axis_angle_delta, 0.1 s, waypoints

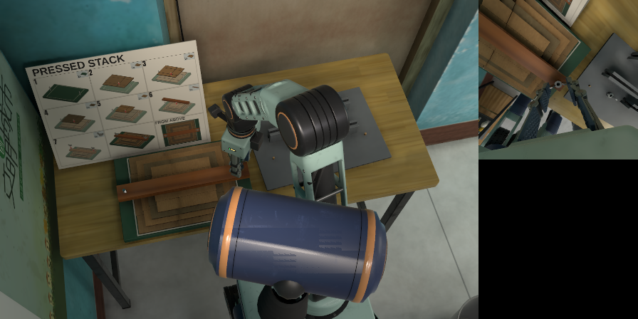R 394 92 848, -1 0 -100, 80 -60 0, 40. Camera -247 237 2163, 44 -10 -89, -21 -98 0

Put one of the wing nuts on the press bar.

position: 0.0 -0.1 -0.2; rotation: 0.21 -0.29 0.93 0.7; gripper: 5.0
